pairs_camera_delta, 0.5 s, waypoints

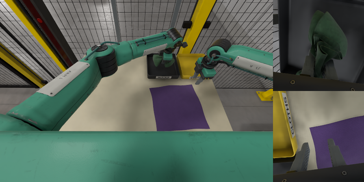R 347 -66 664, -1 52 86, 8 85 -52, 37. L 180 -203 771, -1 29 96, -2 96 -29, 14. Base. Head 0 58. Camera 1439, 0 -52 -85

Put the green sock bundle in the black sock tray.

R: position x=+0 y=+0 z=+0 | L: position x=+7 y=+13 z=+36 rotation rx=+0.8 ry=+0.0 rz=-0.5 grip=+47 | base forward=+0 left=+0 turn_left=+0.0
